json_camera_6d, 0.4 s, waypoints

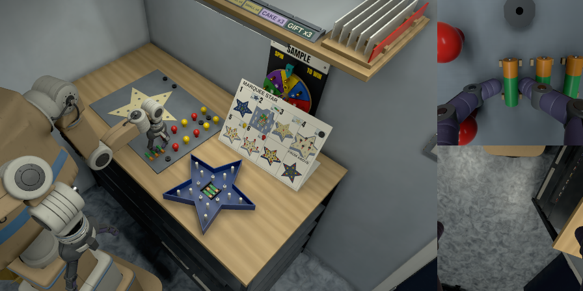R -276 254 746, -1 64 77, 41 -70 58, 126, tips 0 -74 146, 0 74 147. L -255 10 1458, -1 63 77, -73 53 -44, 16, tips 0 16 145, 0 -16 146. Base. Camera 1158, 1 -64 -77
{"right": {"position": [-0.276, 0.254, 0.746], "rotation": [-0.913, -0.322, 0.250, 0.408, -0.702, 0.584], "gripper": 0.126, "thumb": [0.000, -0.074, 0.146], "index": [0.000, 0.074, 0.147]}, "left": {"position": [-0.255, 0.010, 1.458], "rotation": [0.688, 0.567, -0.454, -0.726, 0.527, -0.442], "gripper": 0.016, "thumb": [0.000, 0.016, 0.145], "index": [0.000, -0.016, 0.146]}, "base": [0.000, 0.000, 0.000]}

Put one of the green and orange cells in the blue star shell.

{"right": {"position": [-0.276, 0.254, 0.746], "rotation": [-0.913, -0.323, 0.250, 0.408, -0.701, 0.585], "gripper": 0.126, "thumb": [0.000, -0.074, 0.146], "index": [0.000, 0.074, 0.147]}, "left": {"position": [-0.256, 0.016, 1.464], "rotation": [0.687, 0.567, -0.454, -0.726, 0.526, -0.443], "gripper": 0.007, "thumb": [0.000, 0.010, 0.143], "index": [0.000, -0.006, 0.143]}, "base": [0.000, 0.000, 0.000]}
